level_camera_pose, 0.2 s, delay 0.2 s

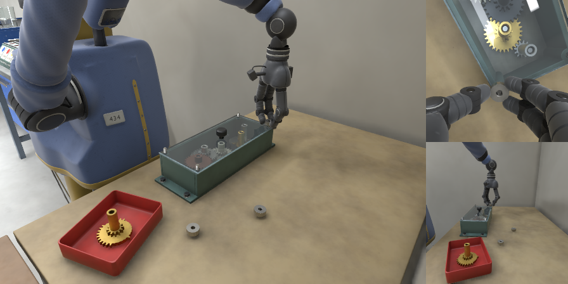R 172 359 795, 0 100 0, -31 0 95, 17, tips 0 -20 176, 15 20 178, -15 19 177. Base. Camera 1283, 0 48 88, 100 0 0
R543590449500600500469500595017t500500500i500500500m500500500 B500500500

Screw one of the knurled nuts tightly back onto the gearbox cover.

R542590449500600499550501587002t500509496i500492498m500491497
